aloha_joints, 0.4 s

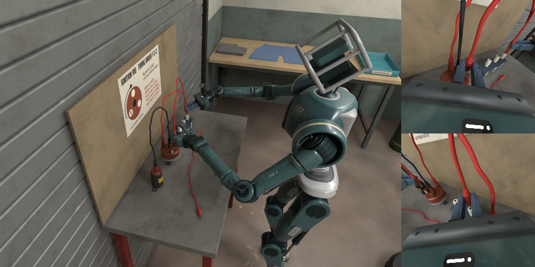R joints 47 44 -46 71 -70 30 -56, 677 -242 167, 73 61 -31, 64 -77 0, 14. L joints 45 20 -47 80 -135 30 -1, 661 16 172, 73 -61 -31, -64 -77 1, 14. Torso joints 476. Base. Camera 274 1080 1012, 19 -78 -60, -97 -25 2
[0.789, 0.342, -0.815, 1.401, -2.352, 0.515, -0.020, 0.13, 0.825, 0.759, -0.804, 1.234, -1.222, 0.529, -0.971, 0.13, 0.476, 0.000, 0.000, 0.000]

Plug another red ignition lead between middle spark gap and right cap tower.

[0.812, 0.283, -0.853, 1.268, -2.313, 0.440, -0.085, 0.00, 0.824, 0.671, -0.785, 1.117, -1.203, 0.542, -1.071, 0.00, 0.476, 0.000, 0.000, 0.000]
